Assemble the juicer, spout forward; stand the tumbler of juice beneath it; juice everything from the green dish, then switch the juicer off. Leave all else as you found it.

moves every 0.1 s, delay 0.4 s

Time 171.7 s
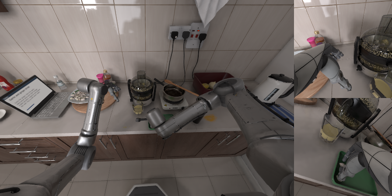C544 R509650345500600500510500599010t517532622i518570624m507546580r489543571e590570329 L448619382549586511520501402101t509507634i525390636m506390636r489390632e423633285 E497543

Rt501505500i500495500
Rt501505500i500495500
Rt500501500i500499500
Rt500503498i500497498m500501499r500500499
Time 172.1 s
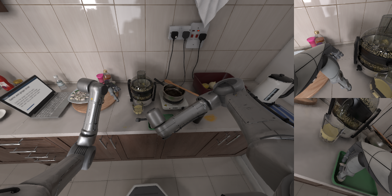C544 R509650345500600500510500599004t517535622i519565624m507546580r489543571e590570329 L448619382549586511520501402101t509507634i525390636m506390636r489390632e423633285 E497543

Rm500500497r500500497
Rt500504499i500496499m500500497
Rm500500497r500500497
Rm500500497r500501497
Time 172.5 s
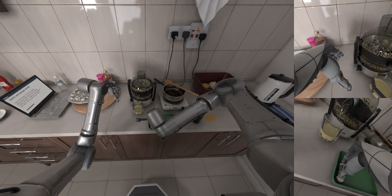C544 R509650345500600500510500599001t517537623i519562624m507546579r489543571e590570329 L448619382549586511520501402101t509507634i525390636m506390636r489390632e423633285 E497543

hold
hold
R500497499e499496501
R500492499e499491502
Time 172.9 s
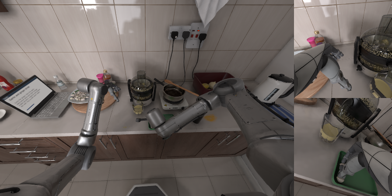C544 R509650345500600500510500599001t517537623i519562624m507547576r489544567e590570329 L448619382549586511520501402101t509507634i525390636m506390636r489390632e423633285 E497543

R500482501
R499472505500499500500
R497462511500498500500
R496455517500498500500e503465502
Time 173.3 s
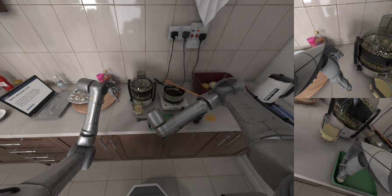C544 R509649345500600500510500599001t517537623i519561624m507547574r489544566e589570329 L448619382549586511520501402101t509507634i525390636m506390636r489390632e423633285 E497543

R495451520500497500500e502459502
R494450521500497500500e501460500
R494451521e501464499
R494450523500498500500e499467498
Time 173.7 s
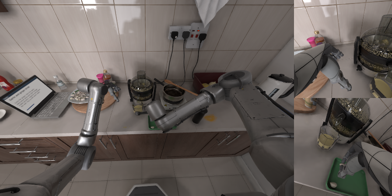C544 R508637349500600500508500600001t517537623i519561624m507547574r489544566e591562330 L448619382549586511520501402101t509507634i525390636m506390636r489390632e423633285 E497543

R494451524500497500500e498468497
R493453524500497500500e496471497
R492453525501497500500e494473497
R491454526501497500500
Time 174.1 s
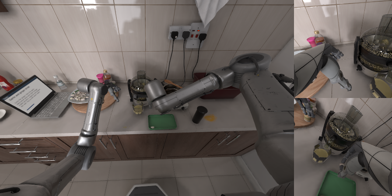C544 R505616358500600500505500600001t517537623i519561624m507547574r489544566e591546330 L448619382549586511520501402101t509507634i525390636m506390636r489390632e423633285 E497543

R491456529500498500500
R489458531500498500500
R487463535501497500500
R485471539501497500500e477491504
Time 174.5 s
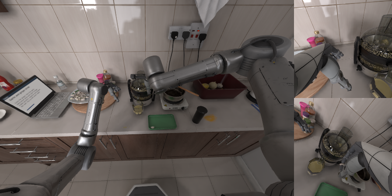C544 R502597369500600500500500600001t517537623i519561624m507547574r489544566e590532328 L448619382549586511520501402101t509507634i525390636m506390636r489390632e423633285 E497543

R484486542e472500507
R484500541501498500500e471509509
R488514530
R493519517t500503499i500498499
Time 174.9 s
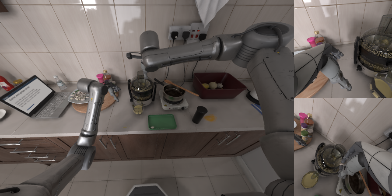C544 R497580384500600499497501600001t517537623i519561624m507547574r489544566e585524328 L448619382549586511520501402101t509507634i525390636m506390636r489390632e423633285 E497543

R499514506t500501500i500499500
Rt500499500i500501500
hold
Rt500499500i500501500
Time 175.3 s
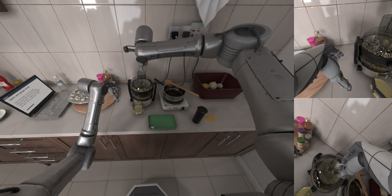C544 R491581398501600499494501600001t517537623i519561624m507547574r489544566e574526331 L448619382549586511520501402101t509507634i525390636m506390636r489390632e423633285 E497543

Rt500498500i500503500m500500501r500500501
Rt499495500i499506500m500500502r500499503
Rt499495499i499507499m500500502r500499504
Rt499497499m500500502
